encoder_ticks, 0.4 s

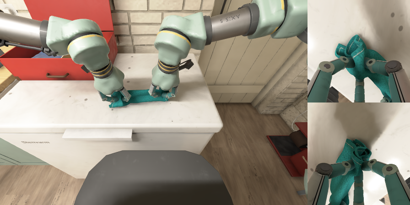R joints 116 20 -107 114 -109 83 68, 467 -28 47, 26 8 -96, -97 0 -26, 8, tips 0 -14 145, 9 5 143, -10 5 143. L joints 122 35 -114 125 -109 79 64, 450 129 45, 26 -7 -96, 97 1 26, 13, tips 0 14 144, 10 -7 143, -16 -6 145. Torso joints 217. Base. Head 0 48. Camera 104 1 401, 67 0 -75, 0 -100 0
3373,2278,833,3342,807,2988,2820,8,0,-14,145,9,5,143,-10,5,143,3432,2451,756,3466,809,2950,2773,13,0,14,144,10,-7,143,-16,-6,145,217,0,0,2048,2048,2595

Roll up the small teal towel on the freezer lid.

3374,2275,832,3319,822,2996,2793,10,0,7,131,-13,-7,125,15,-9,124,3435,2451,754,3451,828,2952,2751,9,0,-5,132,-13,7,125,14,9,124,216,0,0,2048,2048,2595
